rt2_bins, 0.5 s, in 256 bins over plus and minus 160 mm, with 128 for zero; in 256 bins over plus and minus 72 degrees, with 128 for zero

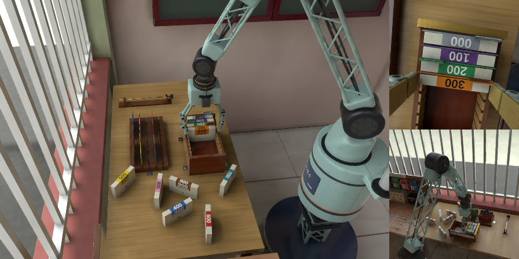R 592 -199 121, 0 0 -100, -100 0 0, 132. Base. Camera 798 876 1156, -12 -71 -69, -99 14 2

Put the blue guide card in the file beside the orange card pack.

0 129 128 162 128 128 128 64 128 128 128
